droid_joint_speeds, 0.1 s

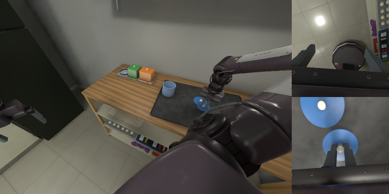R joints 30 133 -72 107 -49 26 -16, 171 -624 72, 0 0 -100, -99 -12 0, 15. L joints 126 18 -132 73 -73 41 138, 586 181 185, 0 0 -100, 0 -100 0, 110. Torso joints 699. Base. Head -42 44. Camera 115 -56 554, 53 -48 -70, -67 -74 0

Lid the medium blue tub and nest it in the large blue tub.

[-0.38, -0.23, 0.20, -0.92, -0.12, 0.50, -0.44, 1.00, 0.00, 0.01, 0.00, 0.00, 0.00, 0.00, 0.00, 0.00, 0.000, 0.000, 0.000, 0.00, 0.00, 0.00]
